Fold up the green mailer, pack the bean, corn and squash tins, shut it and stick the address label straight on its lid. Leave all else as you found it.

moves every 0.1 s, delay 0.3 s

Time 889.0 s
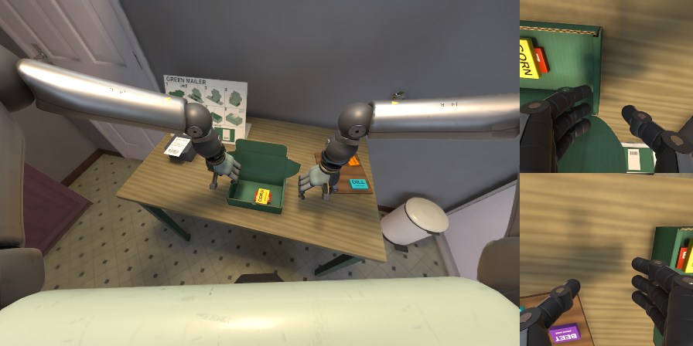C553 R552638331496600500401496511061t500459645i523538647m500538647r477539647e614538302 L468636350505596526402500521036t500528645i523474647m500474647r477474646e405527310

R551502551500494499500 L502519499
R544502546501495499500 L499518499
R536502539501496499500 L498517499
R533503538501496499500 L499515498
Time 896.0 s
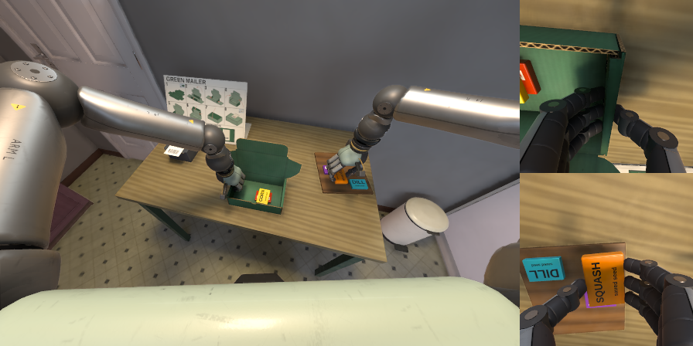C553 R577638348497600501400497502042t500468644i523528646m500528646r477528646e622543294 L472652350505597526402500521003t500512644i523491646m500491646r477491646e411538315

R441499477498506500500e465498532
R440500494499505500500e456499536
R439500506499504500500e448500536
R438500511499504501500e444502532 Lt500474486m500517492r500514493
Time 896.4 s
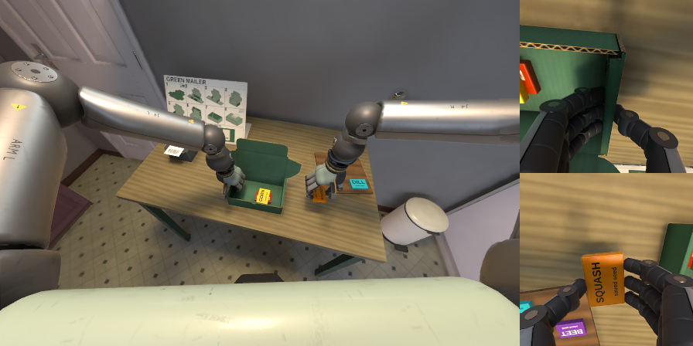C553 R548637329497600501401497512042t500468644i523528646m500528646r477528646e613539303 L472652350505597526402500521003t500512645i523491646m500491646r477491646e411538316

R438502511500504501500e443503527
R443504510500503500500
R452508510500502500500
R461517511
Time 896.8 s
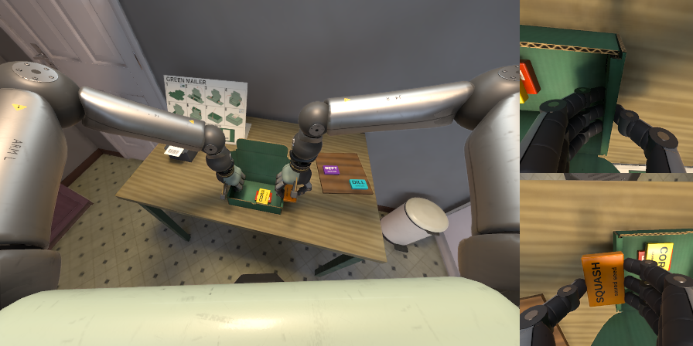C553 R524638333497600500402497518042t500468644i523528646m500528646r477528646e596539314 L472652350505597526402500521003t500512645i523491646m500491646r477491646e412538315

R473525510
R486526505501500501500
R496522501
R501518499
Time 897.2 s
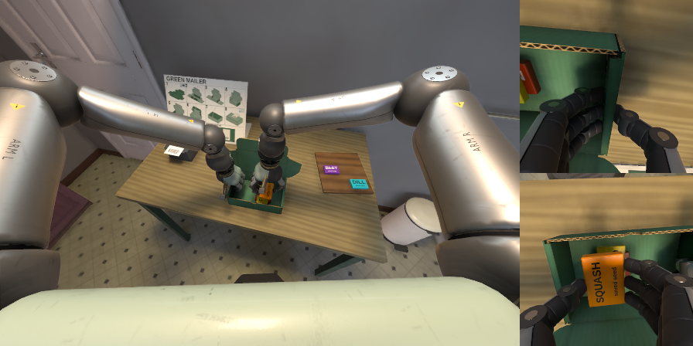C553 R505644338497600500402497520042t500468644i523528646m500528646r477528646e575543322 L473652350505596526402500521003t500512645i523491646m500491646r477491646e412538315

R501512499
R500505499
hold
R501501498
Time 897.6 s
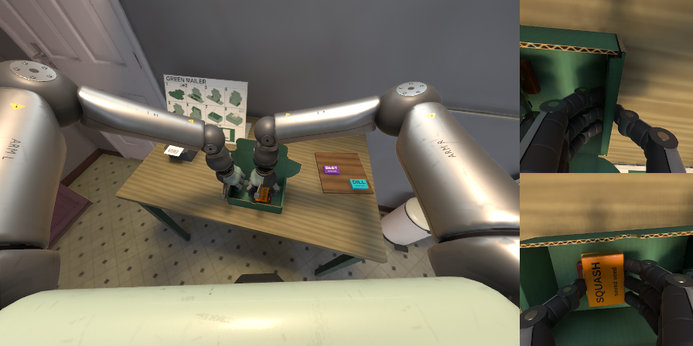C553 R503654339497600501402497520042t500468644i523528646m500528646r477528646e570550323 L472652350505597526402500521003t500512645i523491646m500491646r477491646e412538315

hold
Rt500507499i500496499m500496499r500496500
Rt500501500i500499500m500499500r500499500
R501500498t500499500i500501500m500501500r500501500
R501499498
R501496499t500499500i500501500m500501500r500501500
R501489499i500502500m500502500r500501500
R501481499500501501500t500496500i500504500m500505500r500504500e503487499
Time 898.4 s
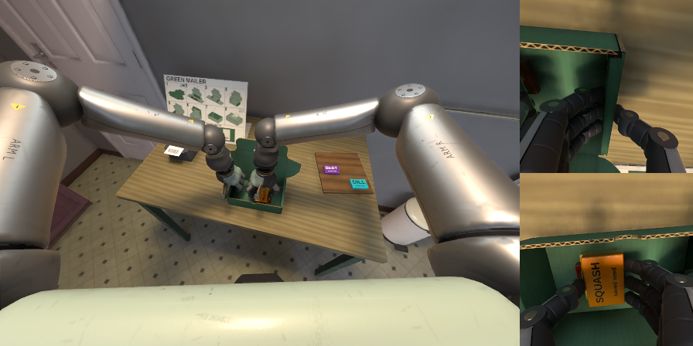C553 R503654339496600501402496520045t500467645i523529646m500529646r477529646e570550323 L473652350505597526402500521003t500512645i523491646m500491646r477491646e412538315

R502474499498504502500t500493500i500508500m500508500r500507500
R507471498495510506500t500494500r500507500
R517471494491518512500t500497500
R528470492488525517500
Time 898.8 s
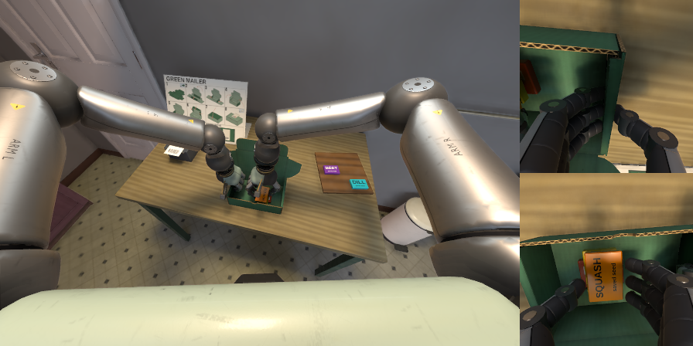C553 R503648339495600501403495522049t500465645i523531646m500532646r477531646e571548322 L473652350505597526402500521003t500512645i523491646m500491646r477491646e412538315

R536468490487528519500
R539466490487528520500
R538463493487528519500e569505451
R537459497486528519500
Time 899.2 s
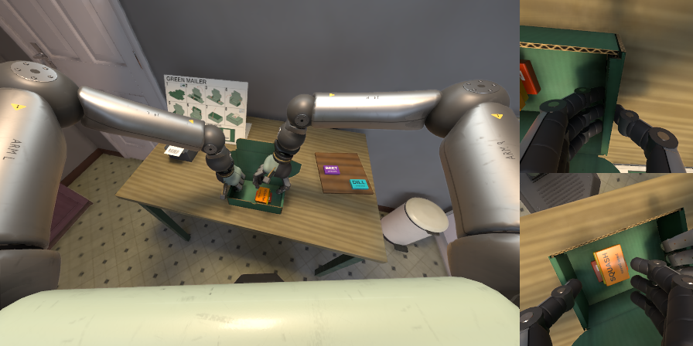C553 R511635336475596491416483551058t500461645i523537646m500537646r477537646e591546317 L473652350505597526402500521003t500512645i523491646m500491646r477491646e412538315

R536457500486528519500
R533460504487527519500
R528464508487528519500
R517471512487526518500
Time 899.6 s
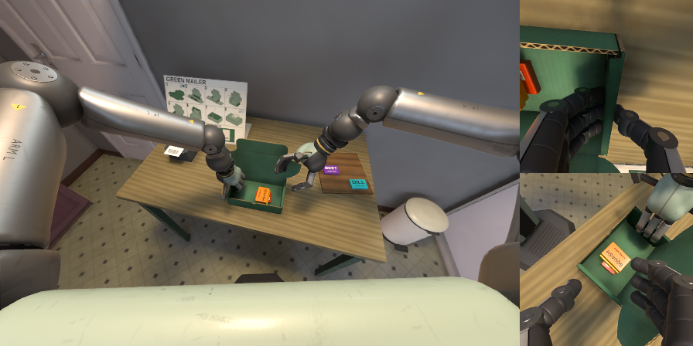C553 R528616334441580493457476587059t500461645i523537646m500537646r477537646e627550290 L472652350505597526402500521003t500512645i523491646m500491646r477491646e411538315

R505479519489522516500
R497485525491520514500
R493490526491519513500 Lt500475486i500514494m500518491
R493493521493515511500
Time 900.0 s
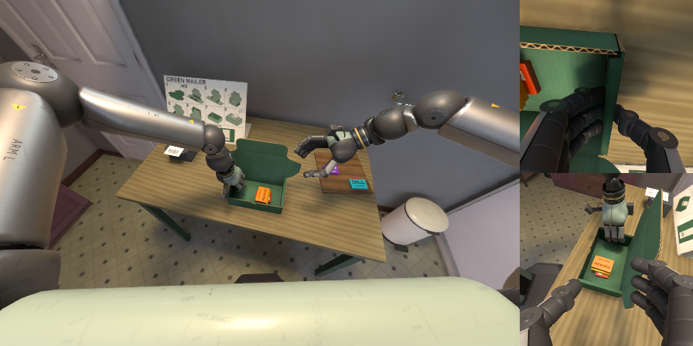C553 R536604339423563505495486599059t500461645i523537646m500537646r477537646e636552274 L472652350505596526402500521003t500512645i523491646m500491646r477491646e411538316

R496496510496508506500
hold
hold
hold
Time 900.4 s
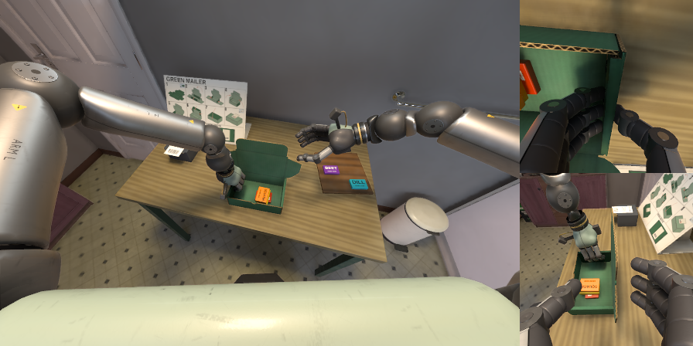C553 R534600350415550519521499598059t500461645i523537646m500537646r477537646e637555271 L472652350505597526402500521003t500513645i523491646m500491646r477491646e411538315

hold
hold
R499500500
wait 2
R499499499
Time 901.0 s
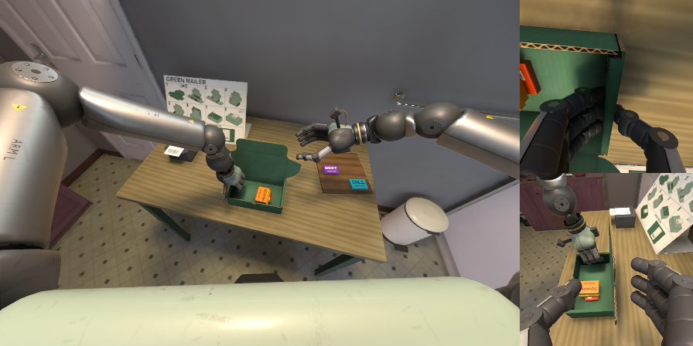C553 R534600350415550519521499598059t500461645i523537646m500537646r477537646e637556271 L472652350505597526402500521003t500513645i523491646m500491646r477491646e411538315

hold
R498499499t500501500i500499500m500499500r500499500
R494501500t500504500i500496500m500496500r500496500
R490505501t500505500i500495500m500495500r500495500
R485508502t500505500i500495500m500495500r500495500e494500514
R481510503t500505500i500495500m500495500r500495500e492501517
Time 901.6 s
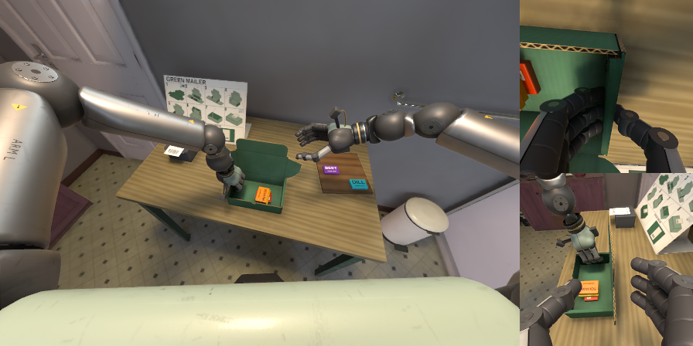C553 R533600350415550519521499598057t500462645i523536646m500537646r477536646e637556272 L472652350505597526402500521003t500513645i523491646m500491646r477491646e411538315

R477512504t500505500i500495500m500495500r500495500e490506517
R474514504t500505500i500495500m500495500r500495500
R479510503501501500500t500505500i500495500m500495500r500495500
R488506501t500505500i500495500m500495500r500495500
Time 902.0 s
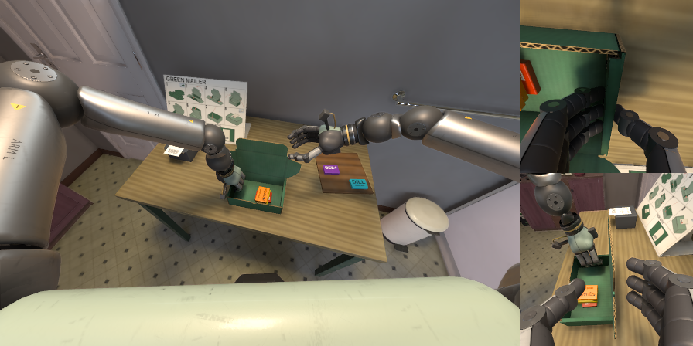C553 R527604352415550519521499598048t500466645i523531646m500532647r477531646e635556276 L472652350505597526402500521003t500513645i523491646m500491646r477491646e411538315

R494503500t500505500i500495500m500495500r500495500
R498500499501500500500t500505500i500495500m500495500r500495500
R499499499502500499500t500505500i500495500m500495500r500495500
Rt500505500i500495500m500495500r500496500
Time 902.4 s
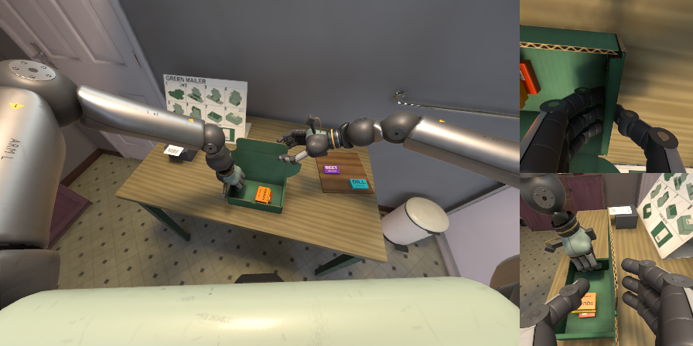C553 R520608353416550520522498598037t500471645i523526646m500526647r477526646e632558282 L472651350505597526402500521003t500513645i523491646m500491646r477491646e411537315

R499499498501500500500t500505500i500495500m500495500r500496500
R499499498502500500500t500504500i500495500m500495500r500496500
Rt500504500i500495500m500495500r500496500
R499499498501500499500t500504500i500495500m500495500r500496500
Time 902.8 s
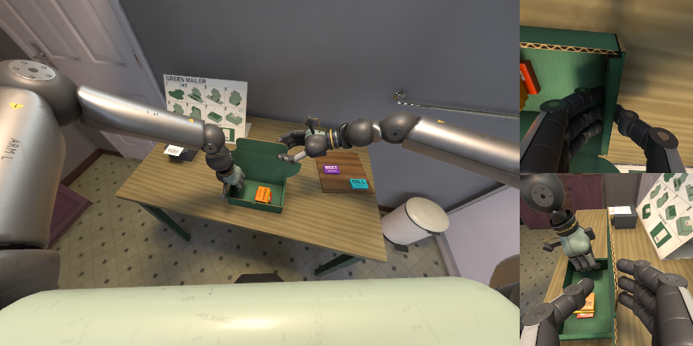C553 R520608353416550521522496598026t500477645i523520646m500520647r477520646e631558282 L472651350505597526402500521003t500513645i523491646m500491646r477491646e411537315

R499499497504500499500t500504500i500495500m500495500r500496500
R499499497508500499500t500504500i500495500m500495500r500496500
R498500494515500497500t500504500i500495500m500495500r500495500
R498501490524500495500t500504500i500494500m500495500r500495500
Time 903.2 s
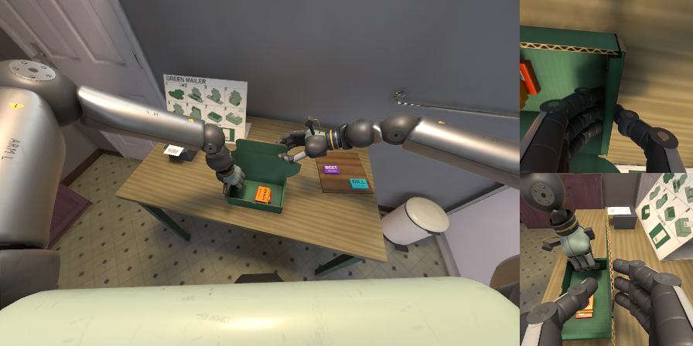C553 R520608353416550522522494597016t500481645i523515647m500515647r477516646e632559282 L472651350505597526402500521003t500513645i523491646m500491646r477491646e411537315

R497502488528500494500t500504500i500499500m500495500r500495500
R497503489528500494500t500504500m500495500r500495500
R497504490528500494500t500504500m500495500r500495500
R497505491529500495500t500499500r500495500
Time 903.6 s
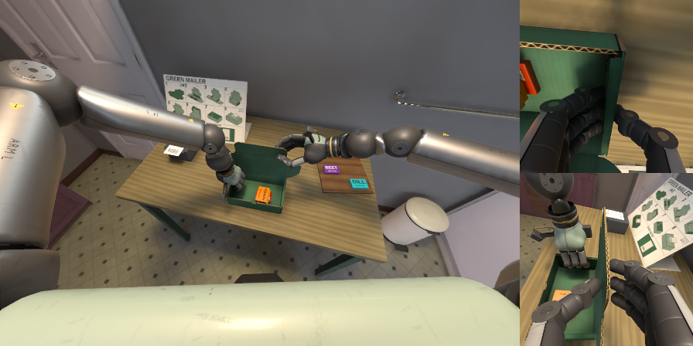C553 R519608351419547535520466592006t500485645i523511647m500509647r477511646e634559277 L472651350505597526402500521003t500513645i523491646m500491646r477491646e411538315

R497506492529501495500t500502499i500494498m500499499r500500499e501512492
R498507493529501494500t500505498i500490497m500498498r500500499
R498509494529500494500i500489496r500500499
R498511495529500494500i500490497
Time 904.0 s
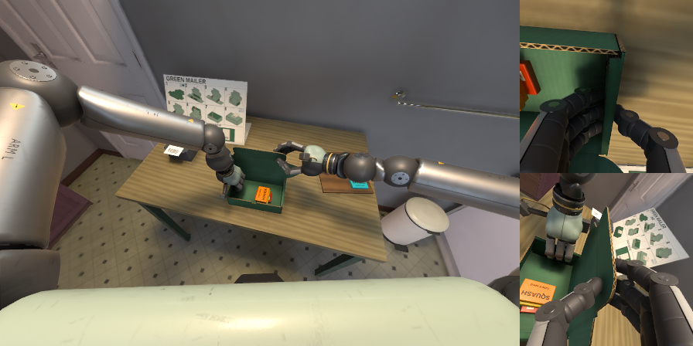C553 R518610348423535553515430570002t500487645i523516648m500506647r477506647e636563271 L472652350505597526402500521003t500513645i523491646m500491646r477491646e411538315

R500512497529501494500m500497499
R500513499529501493500
R500514500529501493500
R500514500529501493500t500502499i500487495m500495498e487525508
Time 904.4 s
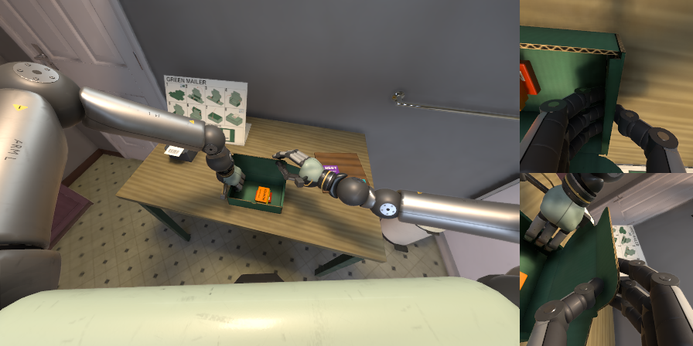C553 R518613346425517564508406534001t500489644i523517649m500508647r477506646e636571269 L472652350505597526402500521003t500513645i523491646m500491646r477491646e412538316

R500514500528501494500m500494498e486523510 Lt500475487m500519490
R500512500527501494500i500489496
R500511501525501494500i500491497m500493497
R501510502524500495500i500493498
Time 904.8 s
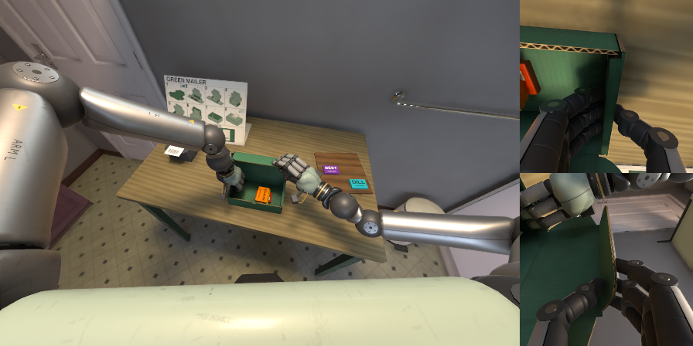C553 R518617345426496567499400493001t500490644i523514648m500508647r477506646e632581271 L472652350505597526402500521003t500513645i523491646m500491646r477491646e412538316

R501509502523500495500
R501508503522500495500
R500506501515500496500
R500502500506500498500
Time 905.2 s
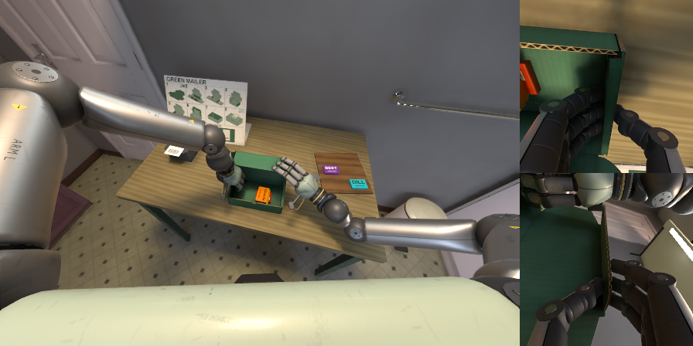C553 R518620346425478563491410457000t500490644i523512647m500507647r477506646e626590274 L473652350505597526402500521003t500513645i523491646m500492646r477491646e412538316

Ri500495498
hold
Rm500495498 Lt500479489i500512495m500516492r500512494
R500500499494499501500t500501500i500498499m500498499 Lt500491496i500505498m500507497r500505498
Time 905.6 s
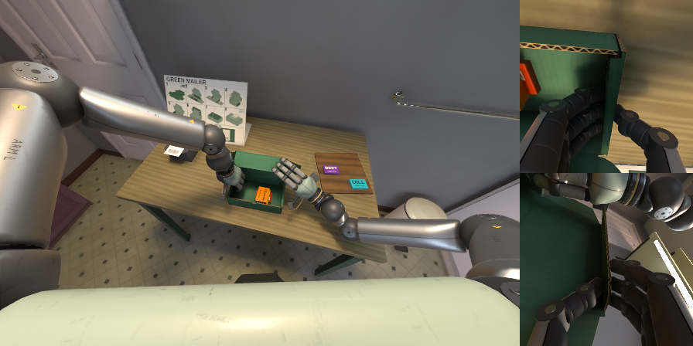C553 R518621346424470558487419442000t500490644i523511647m500507647r477506646e623594275 L472652350505597526402500521003t500513645i523491646m500492646r477491646e412538316

R500498498486499503500t500499500i500501500m500501500e507491499 Lt500501500i500499500m500499500r500499500
R499496497481500504500r500501500
R499495496480500504500i500501500r500501500 Li500499500m500499500r500499500
R499494496480499504500t500498500m500500499r500502500 Lt500500499i500499500r500499500
R499492497479499504500t500497500i500501499m500501499r500503500 Lt500502500i500498500m500498500r500498500
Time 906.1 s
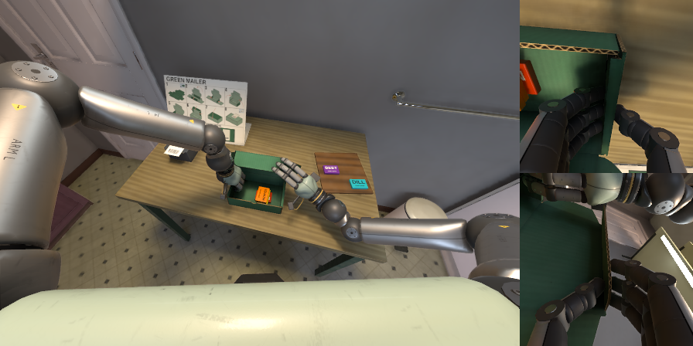C553 R518621346425476562490412453002t500489644i523513647m500509647r477506646e624592275 L472652350505597526402500521006t500514645i523490647m500490646r477490646e412538316

R500490499474499505500t500493500i500505499m500506499r500508500 L500498499t500506500i500493500m500493500r500494500
R500489500468499507500t500489501i500508499m500512499r500512501e514472496 L500495499t500511500i500490500m500487500r500490500
R501487499464499508500t500488501i500511499m500514499r500513501 L499481496t500509500i500490500r500490500
R502486498464499507500t500492501m500509500 L498465494499499499500t500505500i500493500m500493500
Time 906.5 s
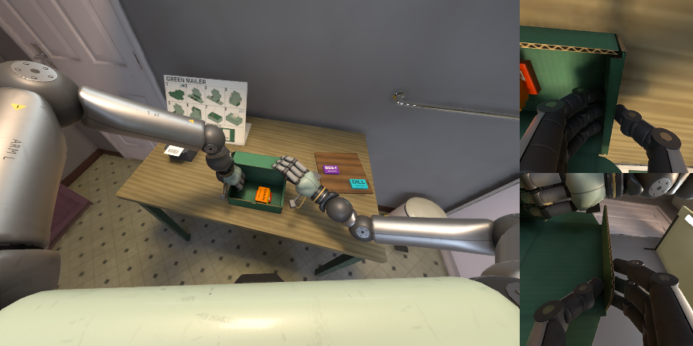C553 R518618345426494567497401489008t500486644i523516647m500512647r477510646e631584271 L472652350505597526402500521011t500517645i523487647m500488647r477488646e412538315

R506485494472499505500i500503500m500504500 L493463494494493495500t500502500r500496500
R512485488481500503500i500499500 L487471496487485489500e472490485
R519488482488500502500i500497500m500499500 L476480499482479485500e461500480
R526489479491499502500 L466483502479475482500e455509476
